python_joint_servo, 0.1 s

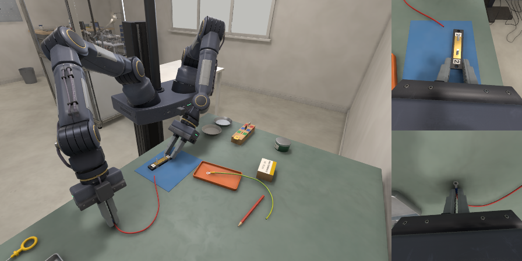R joints 52 48 26 66 -32 43 -25, 552 -560 21, 34 -1 -94, 0 100 -1, 4. L joints -37 71 -1 83 73 23 60, 437 -278 20, 3 -74 -67, -100 -4 0, 24. Torso joints 538. Camera 934 -650 489, -60 61 -51, 70 71 2
right.servo_j([0.915, 0.846, 0.447, 1.152, -0.552, 0.747, -0.432])
right.gripper.move(0.004)
left.servo_j([-0.642, 1.241, -0.013, 1.449, 1.277, 0.393, 1.054])
left.gripper.move(0.024)
torso.move(0.538)

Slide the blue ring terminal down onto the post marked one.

right.servo_j([0.916, 0.775, 0.425, 1.224, -0.552, 0.735, -0.307])
right.gripper.move(0.000)
left.gripper.move(0.000)
